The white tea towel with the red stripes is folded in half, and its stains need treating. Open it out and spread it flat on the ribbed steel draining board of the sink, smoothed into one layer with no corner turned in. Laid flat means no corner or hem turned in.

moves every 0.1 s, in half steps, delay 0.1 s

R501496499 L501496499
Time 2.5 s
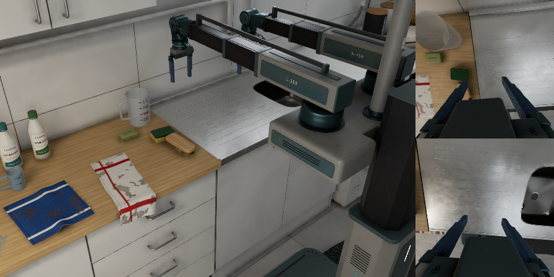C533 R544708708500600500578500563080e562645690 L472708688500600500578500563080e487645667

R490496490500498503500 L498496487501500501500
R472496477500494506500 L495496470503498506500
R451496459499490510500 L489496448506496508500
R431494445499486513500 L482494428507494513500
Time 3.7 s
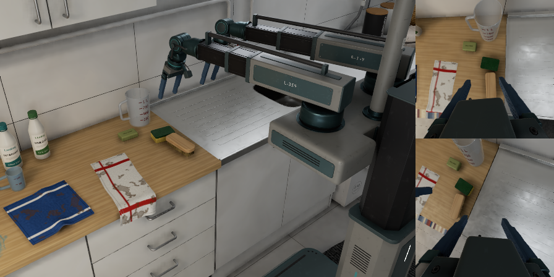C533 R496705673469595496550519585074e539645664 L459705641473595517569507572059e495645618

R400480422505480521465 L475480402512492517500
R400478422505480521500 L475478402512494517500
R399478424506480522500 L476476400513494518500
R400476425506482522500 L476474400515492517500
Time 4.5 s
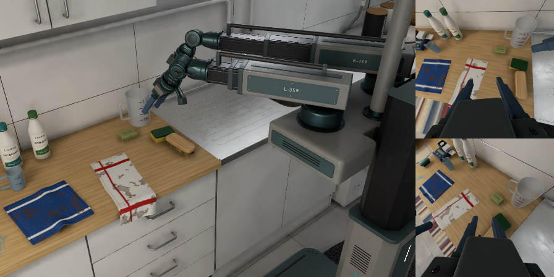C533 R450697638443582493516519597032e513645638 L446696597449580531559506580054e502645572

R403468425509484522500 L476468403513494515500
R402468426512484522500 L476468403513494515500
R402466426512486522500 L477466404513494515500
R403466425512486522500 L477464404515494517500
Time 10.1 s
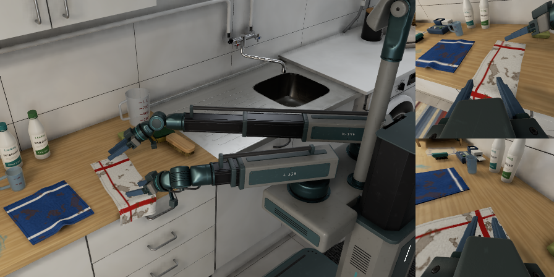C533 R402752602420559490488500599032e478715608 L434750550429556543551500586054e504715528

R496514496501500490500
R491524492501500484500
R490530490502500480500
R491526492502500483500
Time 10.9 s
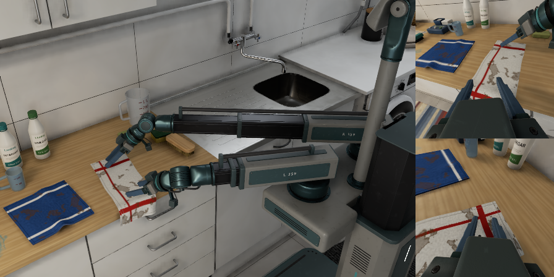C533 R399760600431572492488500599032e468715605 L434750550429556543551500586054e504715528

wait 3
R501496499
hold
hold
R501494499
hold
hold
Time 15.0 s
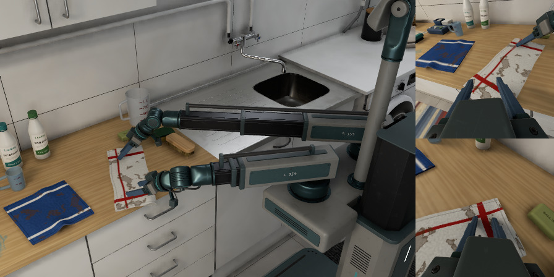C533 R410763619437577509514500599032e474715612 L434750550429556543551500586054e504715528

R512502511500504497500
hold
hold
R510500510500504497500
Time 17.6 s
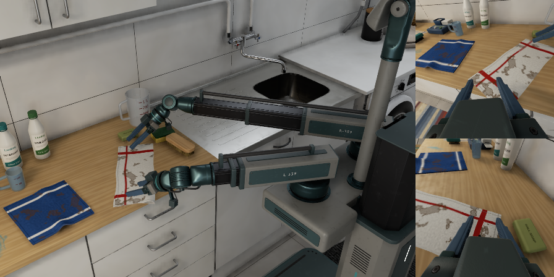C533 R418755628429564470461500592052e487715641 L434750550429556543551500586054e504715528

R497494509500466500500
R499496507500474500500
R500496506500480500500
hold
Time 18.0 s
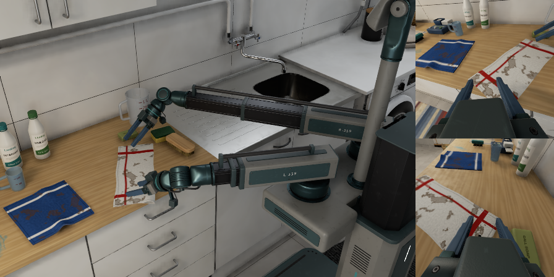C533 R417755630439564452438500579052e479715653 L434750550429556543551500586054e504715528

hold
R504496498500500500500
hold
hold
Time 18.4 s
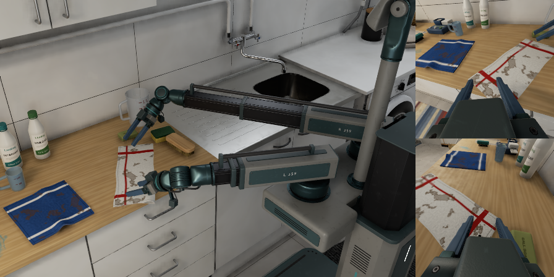C533 R417755630442564449435500576052e478715655 L434750550429556543551500586054e504715528

R500500497501498499500 L497504503497502497500
R497504494503498497500 L489512506496504493500
R494508492505496494500 L479520511494504489500
R494512489507496493500 L476524513491506486500
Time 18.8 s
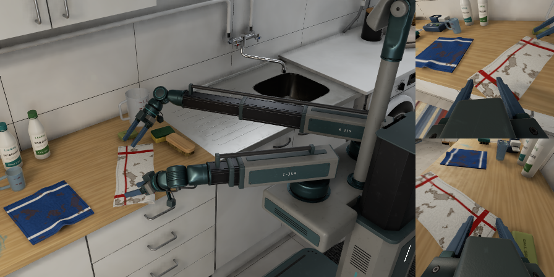C533 R416756630443565450434500575052e476715654 L432752551432560542553500585054e501715528

R493512487507496493500 L474526516490508485500
R493512487507496493500 L474526513490508485500
R495508490505496494500 L481520512493506487500
R498504493504496496500 L487512507494504492500
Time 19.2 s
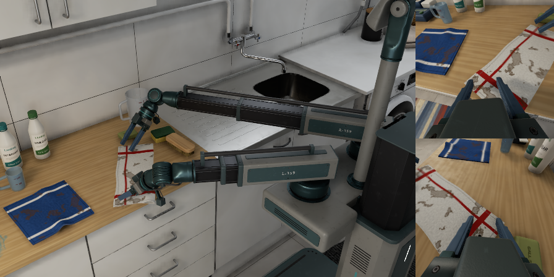C533 R414760627449571451431500573052e471715651 L425759554441570541558500582054e489715531

R501500496 L494504503
hold
L504496501500500500500
hold
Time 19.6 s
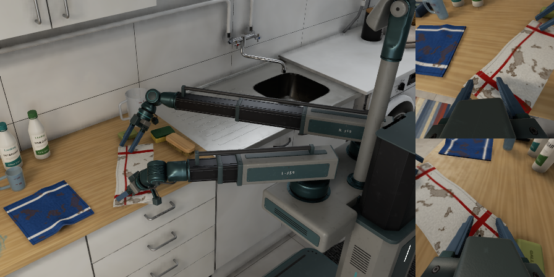C533 R414760626451572452430500572052e469715650 L424760555444572540559500581054e485715532

hold
L501496499
hold
L501496499
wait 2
R503496500
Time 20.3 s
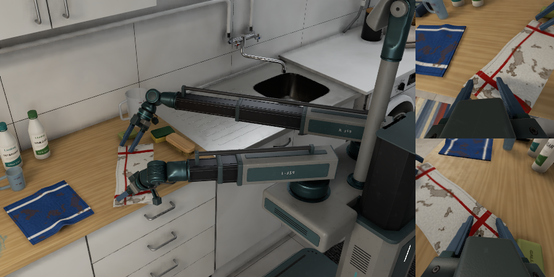C533 R414760626451572452430501572052e469715650 L424760555444572540559500581054e485715532

R504500501503500500500 L501500499499500499500
R506504500506500497500 L501504499497500494500
L501506501497500494500
L501506501496500496500
L503502500497500497500
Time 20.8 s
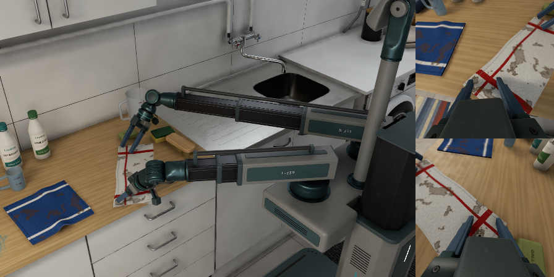C533 R414762626452574453430500572052e469715649 L424762555446575539559500581054e483715533

hold
hold
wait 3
L504496501
hold
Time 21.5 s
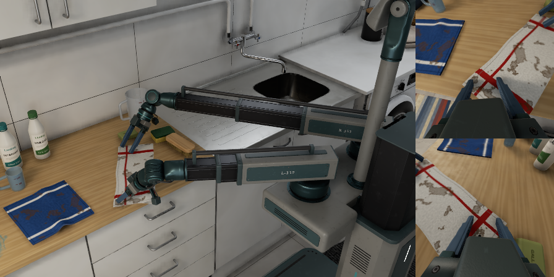C533 R414762626452574453430500572052e469715649 L424763555447576538559500581054e482715533

hold
hold
L503498500499500499500
L503502500497500497500
L501506501497500494500
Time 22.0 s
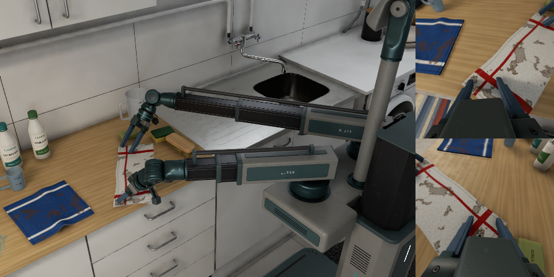C533 R414762626452574453430500572052e469715649 L424763555448577538559500581054e483715533

L503496500500500500500
hold
hold
hold
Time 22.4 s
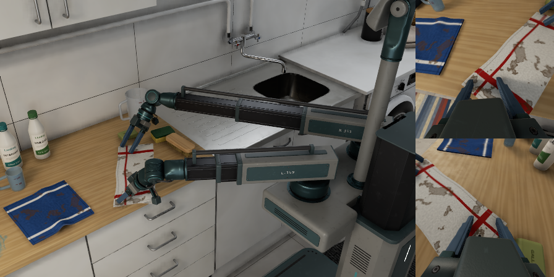C533 R414761626452574453430500572052e469715649 L424763555448577537558500581054e482715534

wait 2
L503498500499500499500
L503500500
L501500499500500497500
L501500499500500497500
hold
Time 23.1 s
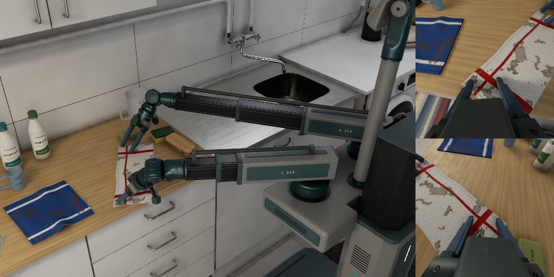C533 R414761626452574453430500572052e469715649 L424763555448577537558500581054e482715534

hold
R503500500501500499500 L501500501
R504504498503500497500
R504504498503500497500
hold
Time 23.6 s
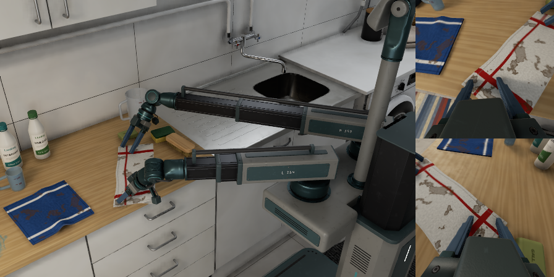C533 R414762626452575454430500572052e469715649 L424763555448577537558501581054e482715534

hold
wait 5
R501500501503500500500
R503502500
R503500500501500499500
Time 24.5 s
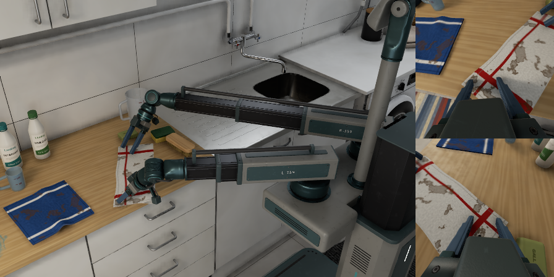C533 R415763626453576455430499572052e468715648 L424763555448577537558501581054e482715534

hold
hold
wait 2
R501500499
R503500500501502499500
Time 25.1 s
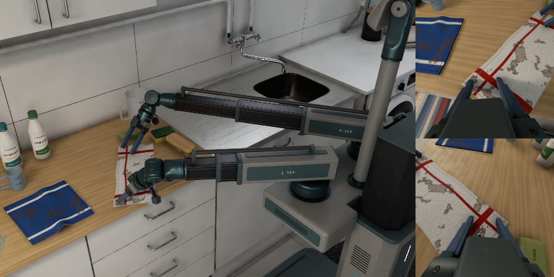C533 R415763626454577456430499572052e468715648 L424763555448577537558501581054e482715534

R503500500
R503500500501500499500
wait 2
R503500497501500499490 L503500503500500497490
R504500496501500499490 L506500505500500497490
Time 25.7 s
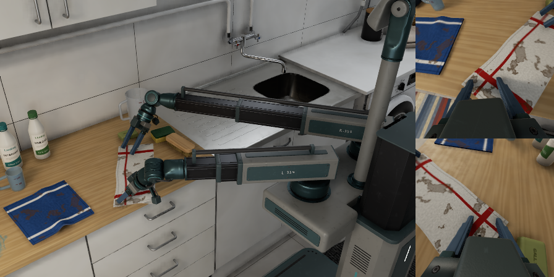C533 R415763626453577457431499572052e468715647 L424763555448577537558501581054e482715534

R505500494500498497490 L509500508499500499490
R507500493 L507500510
R508500491 L506500508500500497490
R508500491501500499490 L506500508500502497490
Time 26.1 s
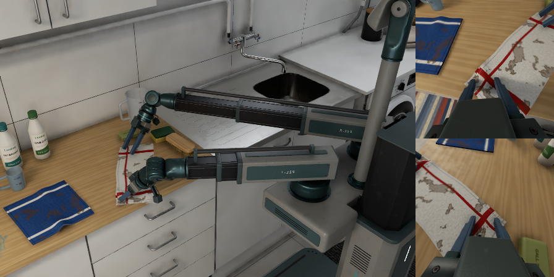C533 R416763625454577456431499572042e469715647 L425763556448577536558501581044e483715535

R507500493501500499490 L507500510500502497490
R507500493501500499490 L509500511500500497490
R507500493500500497490 L509500511
R507500493500500497490 L507500510500500497490
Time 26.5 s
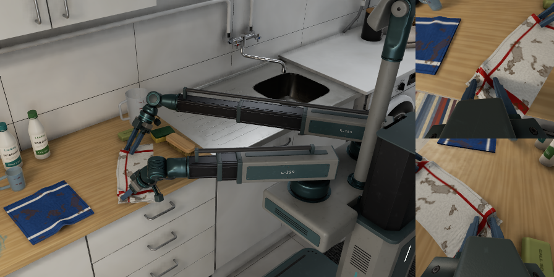C533 R417763624453577457431499572023e470715645 L426763558448577536558501581035e484715536

R507500493501500499490 L506500508500502497490
R505500491501500499492 L507500510500502497490
R505500491500498497493 L506500511500500497490
R507500493 L506500508500500497490
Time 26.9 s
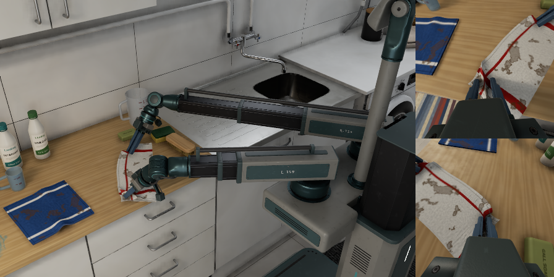C533 R418763623453577457431499572006e472715644 L427763559448577537558501581025e485715537

R505500494 L504500507500500497490
L503500503499500499492
L503500503499502499492
hold
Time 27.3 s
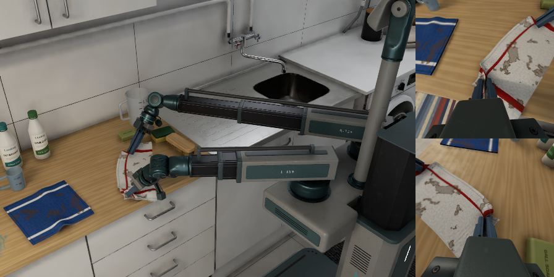C533 R419763622454577456431499572005e472715644 L428763560448577536558501581007e486715538

L501500501500500497500
hold
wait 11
R503496497 L501496501
R503484497e498484496 L501486501e497484500
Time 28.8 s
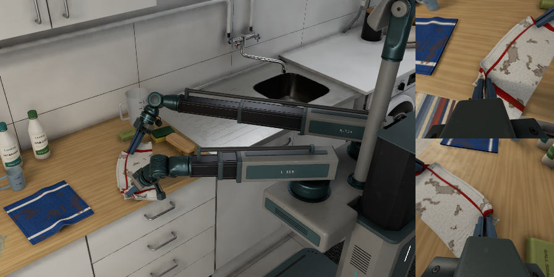C533 R419763622454577456431499572005e472715644 L428763560448577536558501581007e486715538

R500468497500500500495e500470497 L501468501500500500495e497470500
R501450499e501462501 L503450500500500500500e503462497
R504438501e504456504 L503440500e504456496
R504440501e504456504 L503440500e504456496
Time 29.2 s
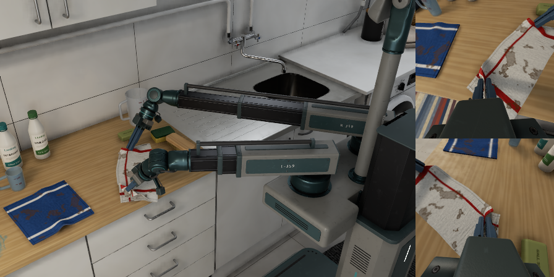C533 R418756622454577456430499572004e472709643 L428756560448577537558500581006e486709538

R503446500e500456500 L503444500e501456499
R501446499e499458499 L503444500e500458497
R501446499e500458500 L503446500e499458499
R503454500e497458497 L503454500e494458500
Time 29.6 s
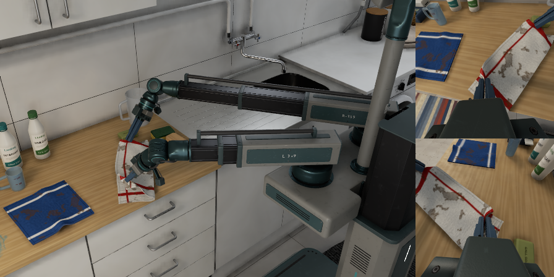C533 R418746622453576455430499572004e473699644 L428746561448577537558500581002e486699538

R503470500e494468495 L501470499e493468502
L501486499
hold
hold
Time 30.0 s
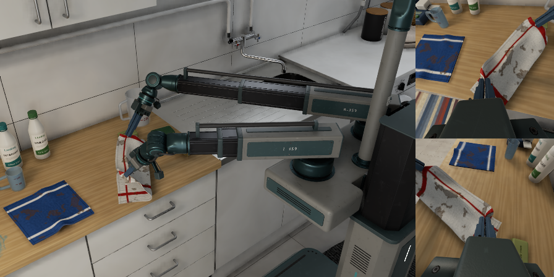C533 R418741622454578457430499572002e472692643 L428741560449578536558500581002e485692538

hold
hold
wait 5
R503486500496500504500 L504486498504500507500
R503474500490500510500 L504474498510500512500
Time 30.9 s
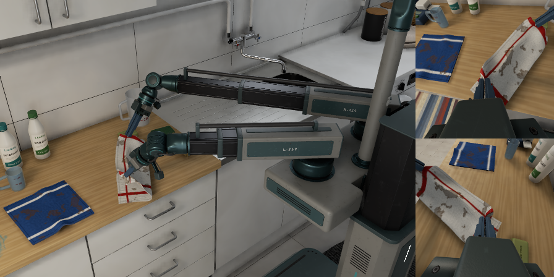C533 R418741622454577456430499572002e472692643 L428741560448577537558500581002e485692538

R504460501484502517500 L506460497515500519500
R506448500479502522500 L506448497518502525500
R507436501475502526500 L507436496522502529500
R509426503473502529500 L507426496525504532500
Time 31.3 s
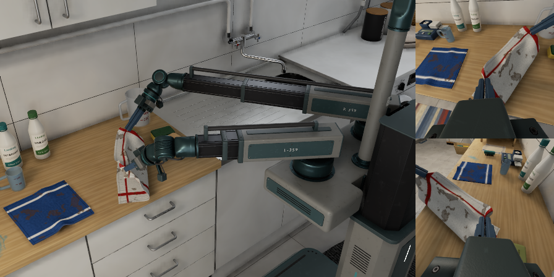C533 R419732622444564447431499573002e478692648 L428732560438564545559500581002e492692534

R509420503473502529500 L506420497524504533500
R510418504473502529500 L506418497524504533500
R513414507473504529500 L503414497525506532500
R514412505474504530500 L503412500528508532500
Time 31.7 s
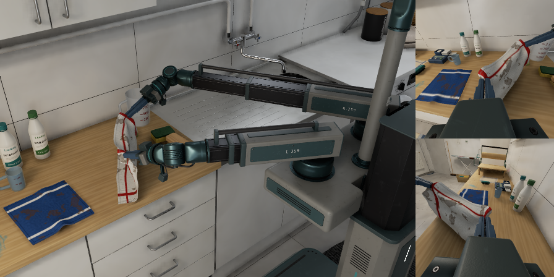C533 R420716623431537438433500574002e487692654 L429716559427537557561500579002e500692528

R519410507474506530500 L504410501526510530500
R524410509474506530500 L507410504526512530500
R530410512474508530500 L512410508526514530500
R539412514477510530500 L516412512526516528500
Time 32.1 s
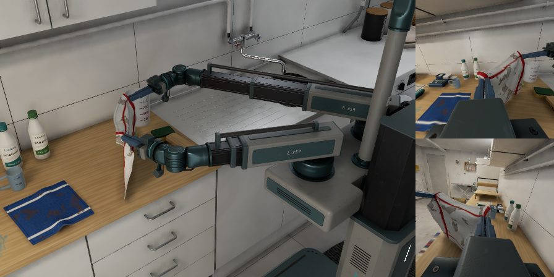C533 R425698625423508437436500577002e496692656 L430698559427508567568500574002e501692523

R549418518478512529500 L522416518526520525500
R559424525480514527500 L526422522525524523500
R576440536485518522500 L533438532520528516500
R590458547491522516500 L542458543514532511500
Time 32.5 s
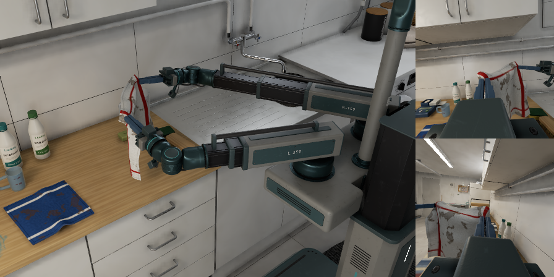C533 R436682630418482445445500583002e508692655 L434682564439482577578500562002e498692521

R599472552495522511500 L550472555510532507500
R601482557497520506500 L553482564506532503500
R601488559499520504500 L556488569503530503500
R598488559499520504500 L556490569503528503500
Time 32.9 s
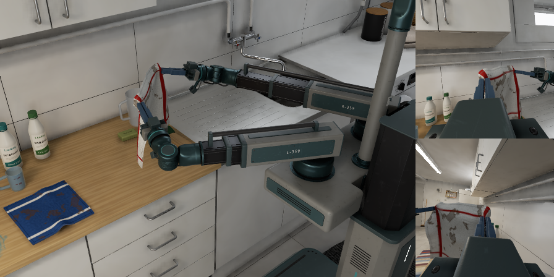C533 R457677643412475460459500591002e532692656 L444677576460474588591500542002e495692525

R599490561497518503500 L559492572501528501500
R599492561499518501500 L560494573501526501500
R601492559500518503500 L560494573501524501500
R601494559500518503500 L560494573501524501500
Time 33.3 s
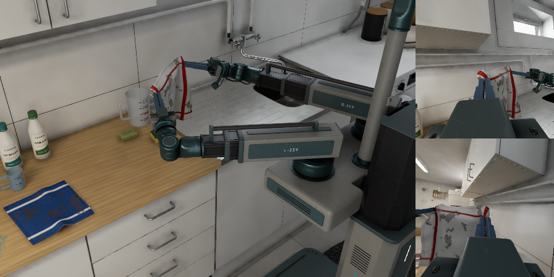C533 R479676656408473473472500596002e555692659 L457676593478473594597500523002e496692534

R599496558499516501500 L563496573500522500500
R601496557500516500500 L563496573500520500500
R603496556500514500500 L566496573500518500500
R602496555500514500500 L566498573500518500500
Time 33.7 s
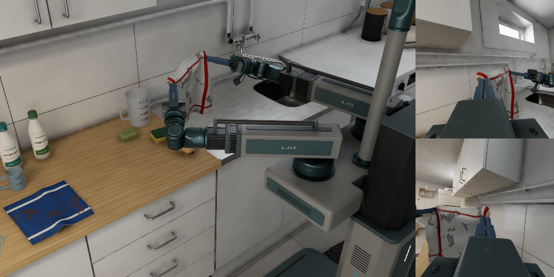C533 R501675669405473485484500599002e577692662 L470675609494472596600500507002e499692546

R602496555500514500500 L567498574500518500500
R603496554500514500500 L569498573500516500500
R603496554500514500500 L570498574500516500500
R602496552500514500500 L570500574499516501500
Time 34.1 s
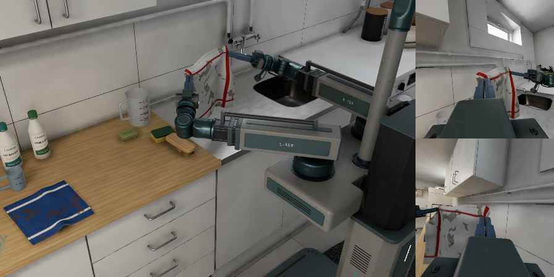C533 R524675682404473495494500600002e597692665 L485675626506472596600500494002e505692559

R603498551500512500500 L571500576499514501500
R603498551500512500500 L573500577500512500500
R603498551500512500500 L574500579499512499500
R602500549499512499500 L574502576497512500500
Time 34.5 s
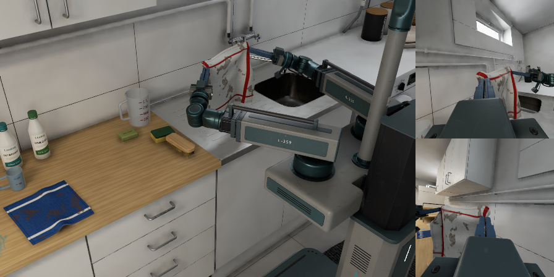C533 R547676694404473504504500600002e616692668 L501675644516472595599500483002e513692572

R595500545499510499500 L570502569499510501500
R585500539501508499500 L563502562499508501500
R566500529501506499500 L550502550
R544498520500504500500 L534500534499504501500
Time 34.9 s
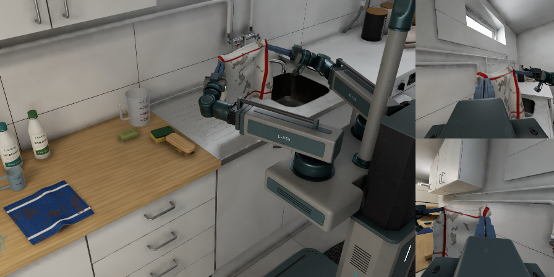C533 R567676703404474510511500599002e632692672 L516676659523474594597500477002e522692585

R524496509 L517500516500502500500
hold
hold
R499498499
